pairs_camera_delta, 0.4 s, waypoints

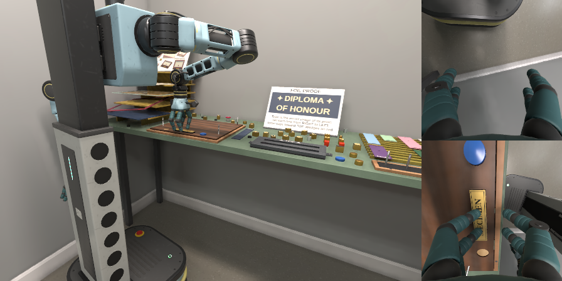R -137 -62 1000, -2 96 29, -46 25 -85, 35, tips 19 -26 131, 19 25 131, -19 26 131, -19 -25 131. L -676 275 1112, -13 98 14, -60 3 -80, 112, tips 19 66 131, 19 -66 131, -19 -66 131, -19 66 131. Base. Camera 1074, 2 -96 -29

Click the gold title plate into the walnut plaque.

R: position x=-3 y=+13 z=+0 rotation rx=-0.1 ry=-0.2 rz=+0.1 grip=-1 thumb thumb_x=+0 thumb_y=+0 thumb_z=+0 index index_x=+0 index_y=+1 index_z=+0 middle middle_x=+0 middle_y=+0 middle_z=+0 ring ring_x=+0 ring_y=-1 ring_z=+0 | L: position x=+0 y=+0 z=+0 | base forward=+0 left=+0 turn_left=+0.0
